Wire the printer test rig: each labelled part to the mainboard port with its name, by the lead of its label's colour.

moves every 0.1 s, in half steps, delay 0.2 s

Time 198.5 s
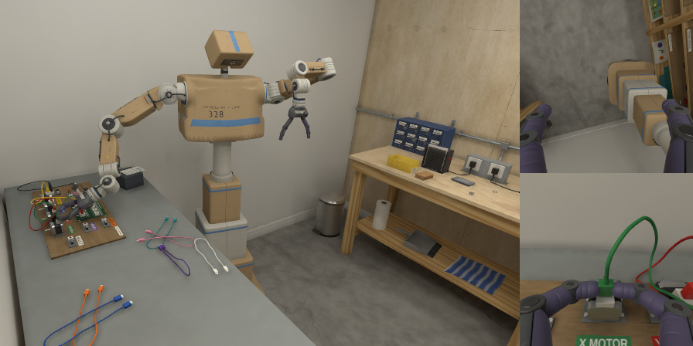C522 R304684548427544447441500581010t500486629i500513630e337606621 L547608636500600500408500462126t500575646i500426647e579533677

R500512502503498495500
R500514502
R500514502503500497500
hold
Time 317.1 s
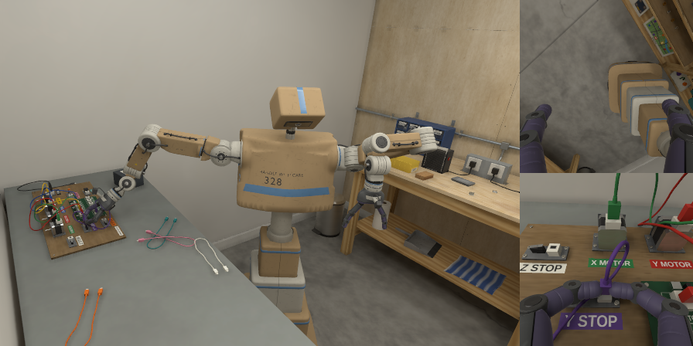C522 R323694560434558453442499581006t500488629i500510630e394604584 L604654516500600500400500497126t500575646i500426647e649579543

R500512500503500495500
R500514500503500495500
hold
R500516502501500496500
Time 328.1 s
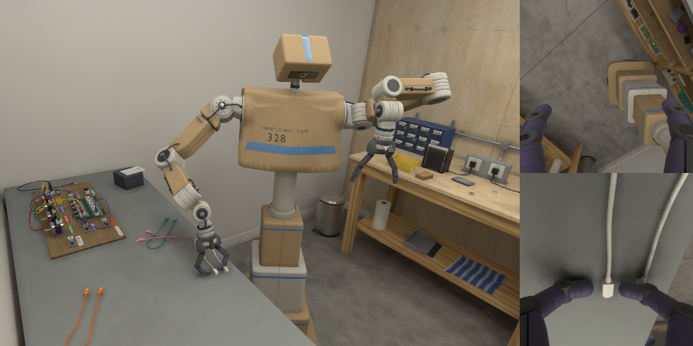C522 R469702499522595479585492553025t500478630i500521631e419617554 L604608516500600500400500497126t500575646i500426647e649533544

R490498498494500509500
hold
R498498501
hold
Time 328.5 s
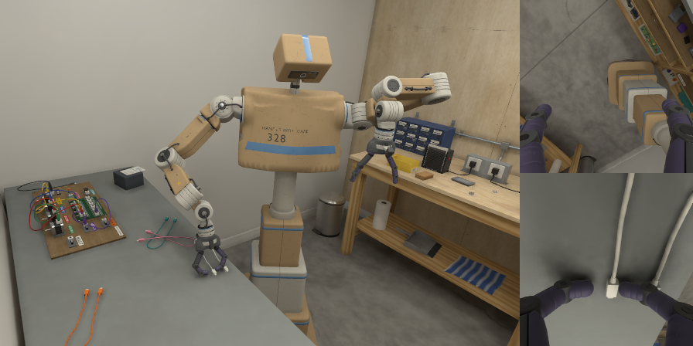C522 R467702498516595475585499553025t500478630i500521631e419617554 L604608516500600500400500497126t500575646i500426647e649533544

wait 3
Rt500506500i500495500
hold
Ri500495500
Rt500503500i500495500
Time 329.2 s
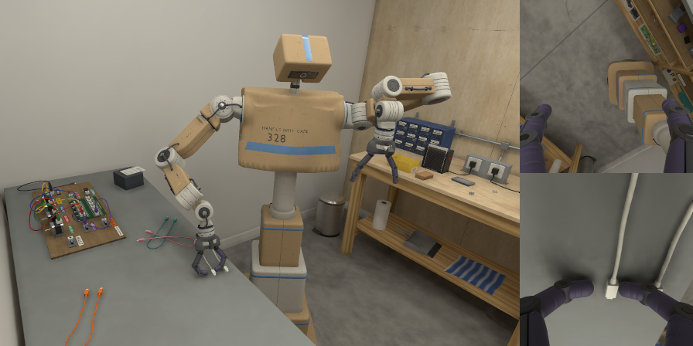C522 R467702498516595475585500553020t500481630i500519631e419617554 L604608516500600500400500497126t500575646i500426647e649533544

Ri500495500
Rt500503500i500495500
Rt500503500i500495500
Rt500501499i500496498
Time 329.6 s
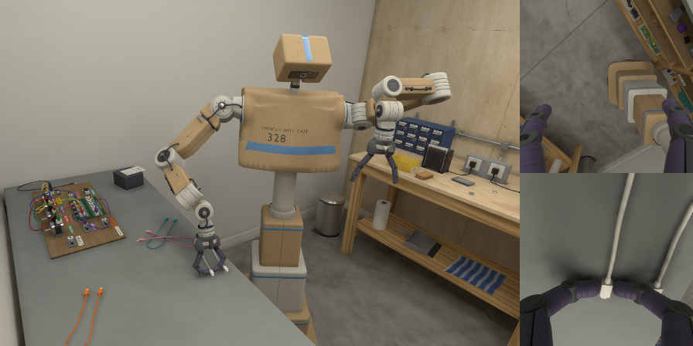C522 R467702498516595475585500553011t500485630i500513631e419617554 L604608516500600500400500497126t500575646i500426647e649533544

Rt500507494i500487491
Rt500513490i500479484
Rt500515490i500477483
Rt500515491i500476484
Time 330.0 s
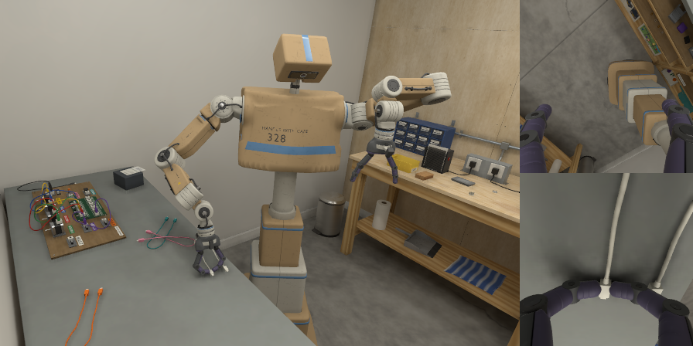C522 R467702498516595475585500553007t500487629i500510629e419617554 L604608516500600500400500497126t500575646i500426647e649533544

hold
hold
Rt500515490
hold
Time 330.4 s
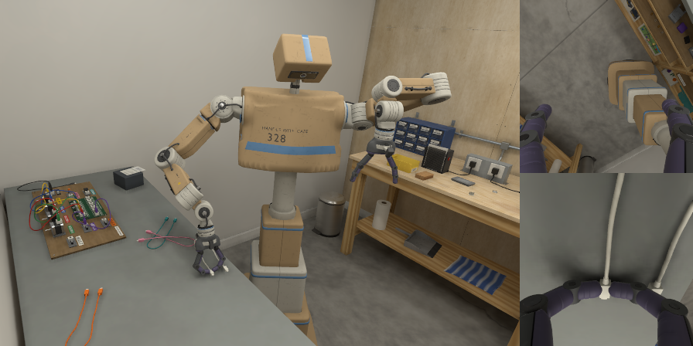C522 R467702498516595475585500553006t500487629i500510630e419617554 L604608516500600500400500497126t500575646i500426647e649533544

hold
R500498500
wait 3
R499488504
R497474503
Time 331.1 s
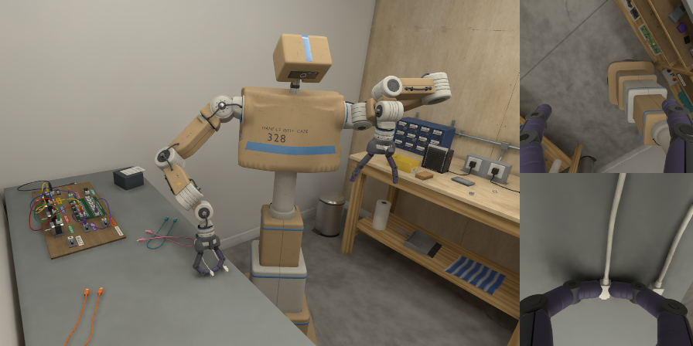C522 R467702498516595475585500553006t500487629i500510630e419617554 L604608516500600500400500497126t500575646i500426647e649533544

R491450504499500496500
R480430505496502491500
R467412508494502484500
R457402514491500479500
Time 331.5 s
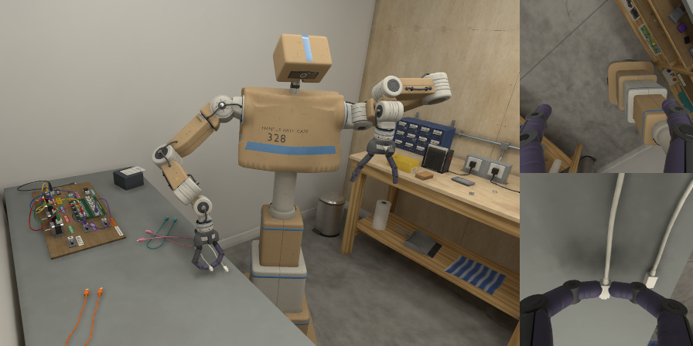C522 R465694498519594473585498552006t500487629i500510630e415613555 L604608516500600500400500497126t500575646i500426647e649533544

R452396517489498479500
R452392517488496481500
R459392517488492483500
R465390516489490485500
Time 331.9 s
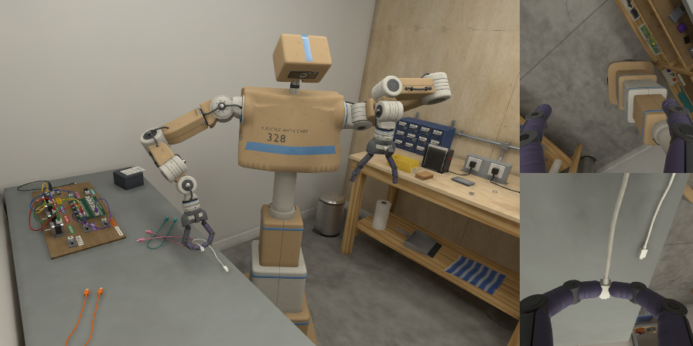C522 R456673501531589466584490553006t500487629i500510630e401597566 L604608516500600500400500497126t500575646i500426647e649533544

R469386515489488487500
R476384513488486489500
R481384510489482493500
R488384507490482498500
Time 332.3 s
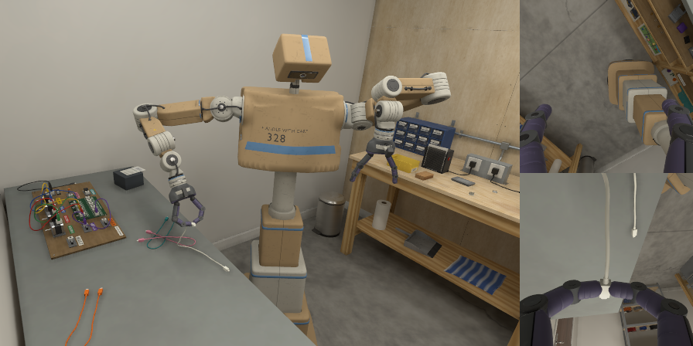C522 R449650503542583462579488561006t500487629i500510630e394574575 L604608516500600500400500497126t500575646i500426647e649533544

R492382506492480500500e502446523
R499384506492480500500e503466519
R503382505493480502500
R505386503495482503500
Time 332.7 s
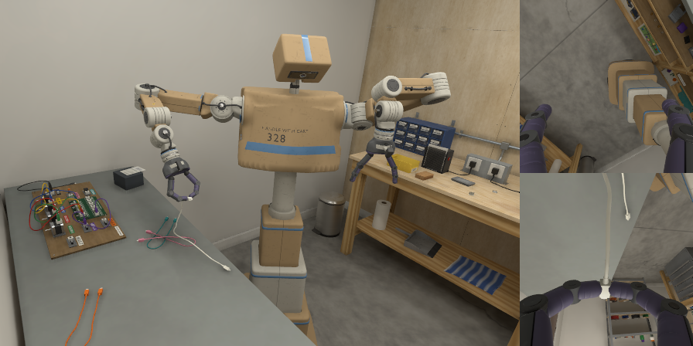C522 R447626504547580463570492571006t500487629i500510630e394560581 L604608516500600500400500497126t500575646i500426647e649533544

R508408502497488503500e504484484
R512438501500492502500e510446494
R516448502499492504500e516432496
R516448500499492504500e516440494
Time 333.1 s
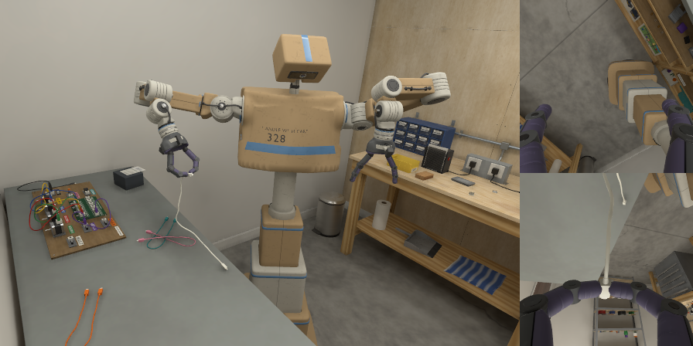C522 R448607504548581466563495578006t500487629i500510630e394555580 L604608516500600500400500497126t500575646i500426647e649533544

R519438497499492504500e525428492
R533418490500490506500i500476482e539406483
R547404485504488509500
R558408481505486512500
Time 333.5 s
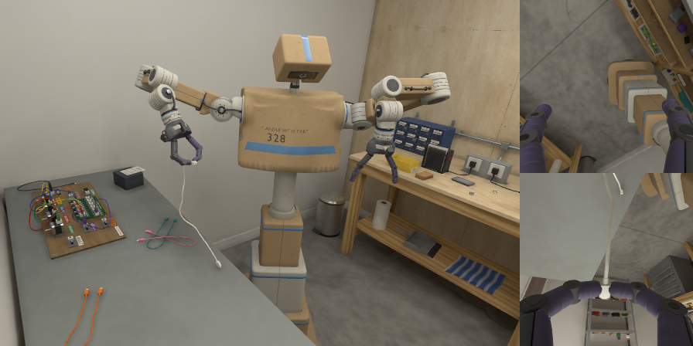C522 R453594503547582468558498581006t500487629i500510630e400539578 L604608516500600500400500497126t500575646i500426647e649533544

R563414480503488511500
R556426483502490509500
R540442489501494504500
R521462497501496502500
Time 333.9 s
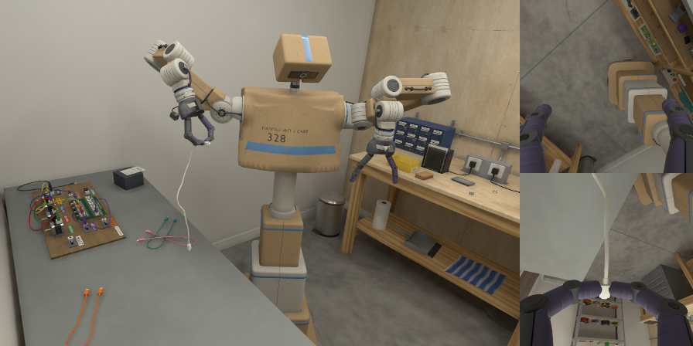C522 R465577498542587475551500586006t500487629i500510630e414520572 L604608516500600500400500497126t500575646i500426647e649533544

R508476502
R501488502
hold
hold
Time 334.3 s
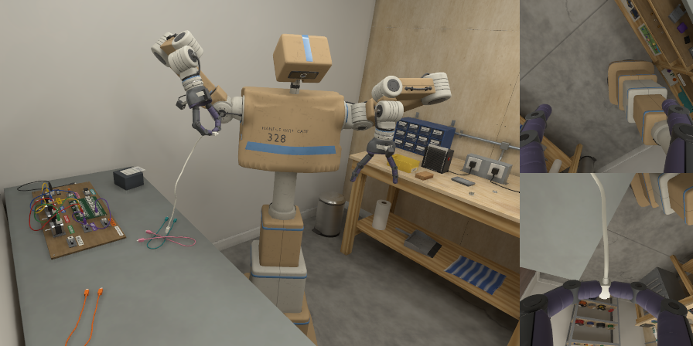C522 R467572498541588477549500587006t500487629i500510630e418517571 L604608516500600500400500497126t500575646i500426647e649533544

hold
hold
hold
hold
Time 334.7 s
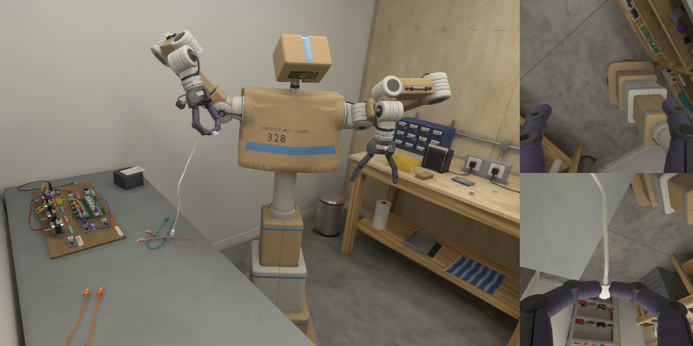C522 R467572498542588477550500587006t500487629i500510630e418517571 L604608516500600500400500497126t500575646i500426647e649533544

hold
hold
B499499499
B496496496
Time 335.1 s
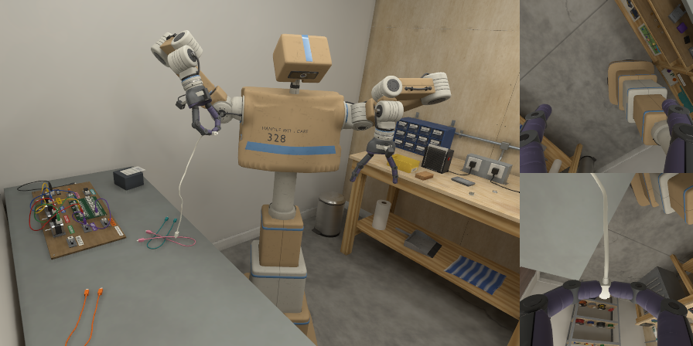C522 R467572498542588477550500587006t500487629i500510630e418517571 L604608516500600500400500497126t500575646i500426647e649533544

R501498504 B490490492
B484484487
B477479482
B472474478
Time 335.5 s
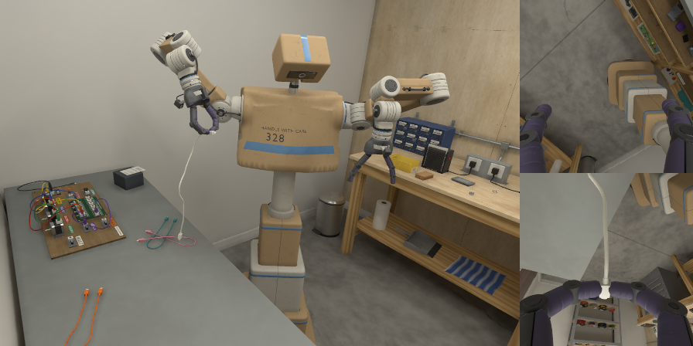C522 R463572502541588476551500586006t500487629i500510630e413517577 L599608518500600500400500499126t500575646i500426647e644533545

B468470475
B463466471
B460463469
B459461468
